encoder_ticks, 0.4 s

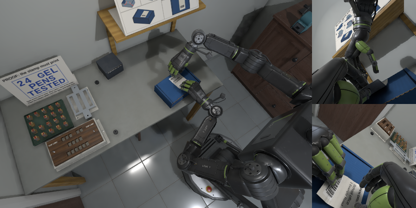R joints 81 3 -62 39 95 -80 -59, 598 21 858, -1 0 -100, 0 100 0, 29, tips 15 25 124, 21 69 125, 4 69 125, -12 70 121, -28 72 109. L joints 32 19 -67 111 -50 -76 77, 524 23 834, 81 0 -58, -58 -5 -81, 0, tips 15 -44 123, 20 -54 125, 4 -54 125, -13 -50 121, -27 -51 109. Torso joints 300. Base. Camera 291 508 1668, 27 -30 -91, -65 -76 6
2967,2087,1339,2496,3124,1139,1381,29,15,25,124,21,69,125,4,69,125,-12,70,121,-28,72,109,2414,2261,1288,3315,1482,1189,2926,0,15,-44,123,20,-54,125,4,-54,125,-13,-50,121,-27,-51,109,300,0,0,2048

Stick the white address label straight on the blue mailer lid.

2961,2088,1339,2497,3120,1146,1379,30,15,24,124,21,69,125,4,69,125,-12,70,122,-28,72,109,2415,2261,1288,3313,1485,1189,2927,0,17,-57,118,20,-41,120,4,-50,122,-12,-49,120,-27,-51,109,300,0,0,2048
